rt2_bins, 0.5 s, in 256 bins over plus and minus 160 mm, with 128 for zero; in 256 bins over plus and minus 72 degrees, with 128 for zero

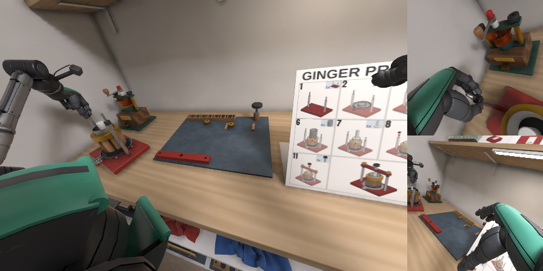R 374 1 272, -4 64 -77, 49 68 54, 96, tips 15 -12 123, 21 106 124, 4 106 125, -13 107 122, -28 104 102. L 160 823 190, 0 4 -100, -32 -95 -4, 12, tips 15 -33 124, 24 -61 125, 5 -61 125, -10 -42 56, -22 -42 51. Base. Head 46 26. Camera 169 66 366, 51 64 -57, 70 -70 -17

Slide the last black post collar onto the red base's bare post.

0 128 128 128 128 128 128 0 128 128 128 128 128 128 128 128 128 128 128 128 128 128 128 128 128 128 128 128 128 184 128 134 128 128 123 128 128 122 128 128 129 131 128 128 130 128 128 128 128 128
